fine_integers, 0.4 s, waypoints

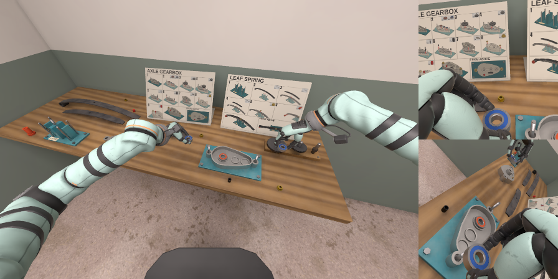R 468 -270 191, 0 0 -100, 25 97 0, 16, tips 12 19 104, 12 59 105, 5 38 54. L 499 82 202, 16 -59 -79, -97 -26 0, 17, tips 13 -18 105, 12 -58 106, 5 -37 55. Base. Head 0 41. Camera 123 -1 589, 69 0 -73, 0 -100 0
46802,-27018,19066,-4014,-31154,-1,1644,1220,1908,10426,1241,5864,10544,534,3761,5427,49922,8167,20183,21004,-16097,7174,1672,1295,-1828,10461,1221,-5840,10558,541,-3679,5470,0,0,0,6,7223

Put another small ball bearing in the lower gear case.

48469,-22406,16109,-4015,-31158,-1,127,1200,2518,10325,1323,5237,10431,535,3765,5462,49893,8159,20209,21006,-16101,7175,224,1195,-2428,10361,1391,-5172,10437,538,-3680,5485,-6,-14,-1,12,7223
